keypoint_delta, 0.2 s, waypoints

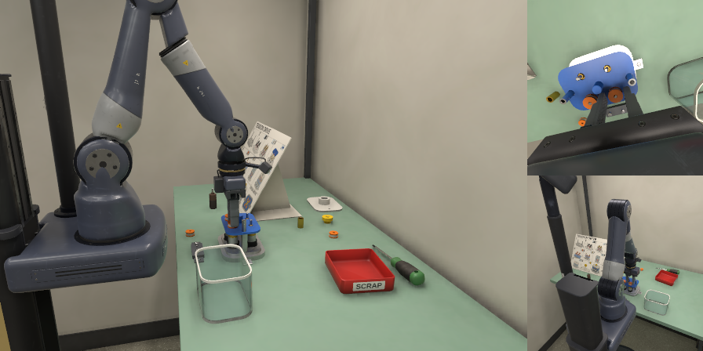R -78 361 889, 0 100 0, 24 0 -97, 32. Base. Camera 1276, 0 27 96, 100 0 0

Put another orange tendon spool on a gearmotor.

R521479507500500502500500502 B500500500
